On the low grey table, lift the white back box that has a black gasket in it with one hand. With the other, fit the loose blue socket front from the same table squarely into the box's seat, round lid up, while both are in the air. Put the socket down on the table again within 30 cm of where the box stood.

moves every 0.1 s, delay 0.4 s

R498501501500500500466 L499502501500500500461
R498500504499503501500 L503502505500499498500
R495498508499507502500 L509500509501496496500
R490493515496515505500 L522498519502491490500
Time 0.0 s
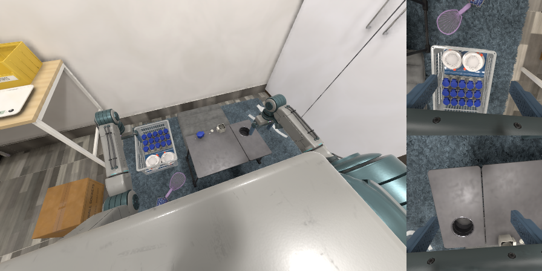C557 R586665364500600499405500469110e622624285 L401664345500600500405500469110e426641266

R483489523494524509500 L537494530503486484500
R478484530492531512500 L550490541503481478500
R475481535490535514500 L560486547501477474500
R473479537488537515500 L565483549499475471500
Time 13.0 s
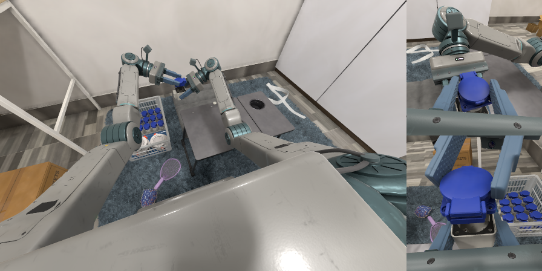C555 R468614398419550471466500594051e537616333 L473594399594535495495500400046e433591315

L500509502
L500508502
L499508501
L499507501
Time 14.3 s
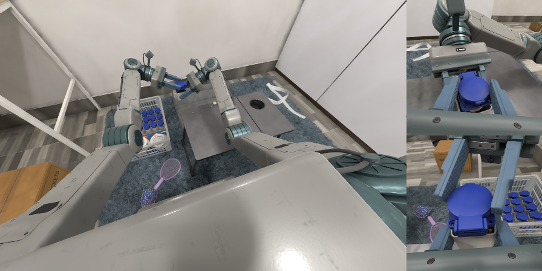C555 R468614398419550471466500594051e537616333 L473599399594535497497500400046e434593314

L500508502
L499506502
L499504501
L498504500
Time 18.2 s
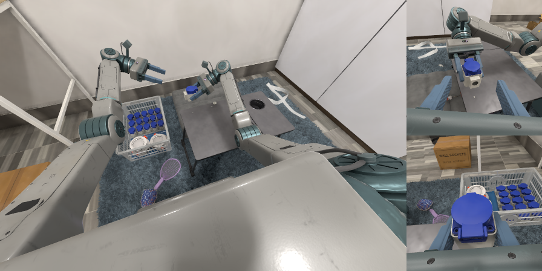C555 R486618399418550473468500595051e553620332 L453589400593536497496500400068e421583316

R562521506500504500500
R561523506500505500500
R561524506500506500500
R559528506500506500500
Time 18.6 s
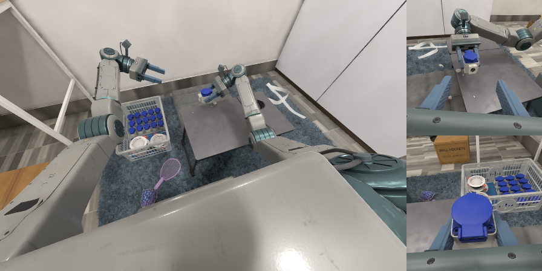C555 R505623401417550476472500596051e569621329 L453589400593536497496500400068e421583316

R556531506500507500500
R546532505
R534531504500504499500
R520524503500503499500
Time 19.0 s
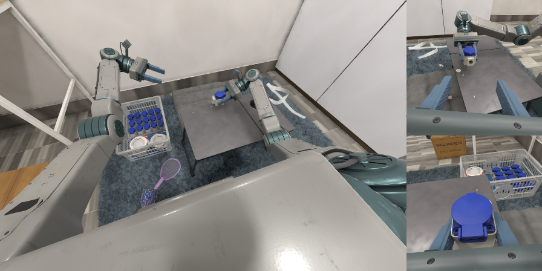C555 R524630402416550480477500597051e583620326 L453589400593536497496500400068e421583316

R510517502
hold
hold
hold
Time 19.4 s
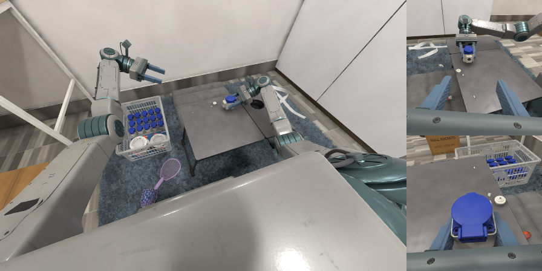C555 R537639403415550485482500598051e590619323 L453589400593536497496500400068e421583316

hold
hold
hold
hold
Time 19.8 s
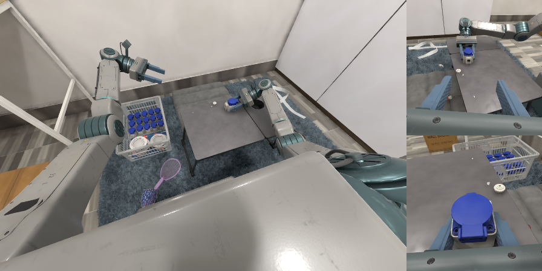C555 R539642403415550486483500599051e590620322 L453589400593536497496500400068e421583316

R500502501
hold
hold
hold
R500501500500500500525
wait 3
R501501501
R505498502
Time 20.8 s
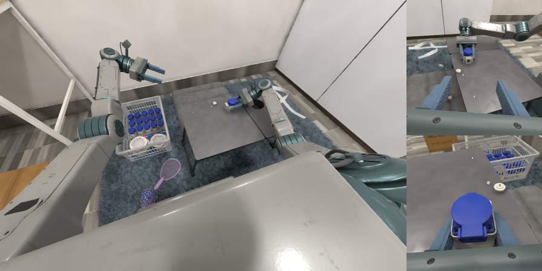C555 R539642403415550486483500599051e590620322 L453589400593536497496500400068e421583316

R512493503
R523482505
R532472507
R537463508
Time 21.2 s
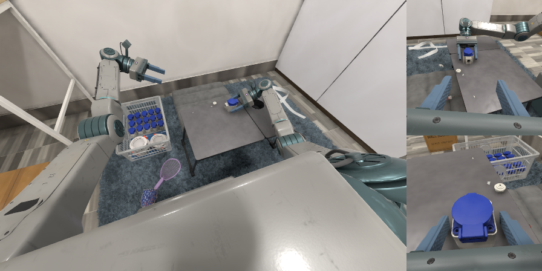C555 R539642403415550486483500599076e590620322 L453589400593536497496500400068e421583316

R537458507
R530463506
R522471504
R512483503
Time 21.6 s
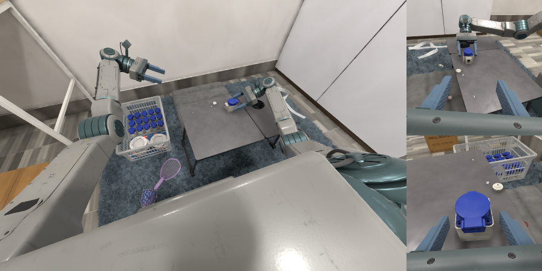C555 R546636404415550486483500599076e596615324 L453589400593536497496500400068e421583316

L498502503
hold
hold
hold
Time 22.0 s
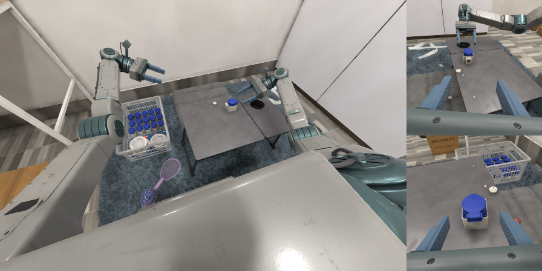C555 R555625406415550486483499599076e601610326 L453589400593536497496500400068e421583316

R500501501
hold
hold
hold
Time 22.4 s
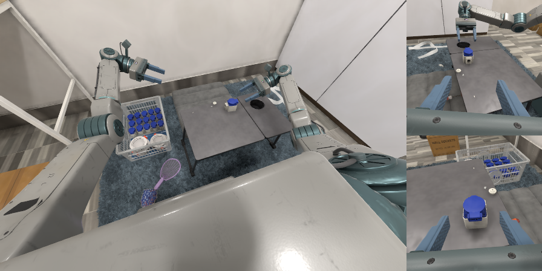C555 R556623406415550486483500599076e601610326 L453589400593536497496500400068e421583316

hold
hold
hold
hold
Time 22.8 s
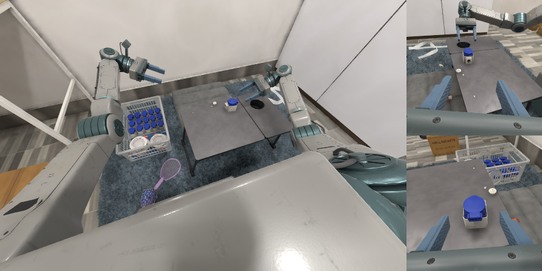C555 R556623406415550486483500599076e601609326 L452589400593536497496500400068e421583316

hold
hold
hold
hold
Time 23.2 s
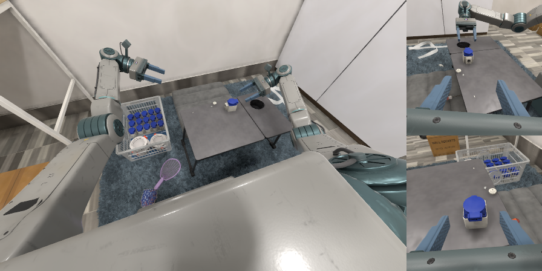C555 R556623406415550486483500599076e601609326 L452589400593536497496500400068e421583316

done
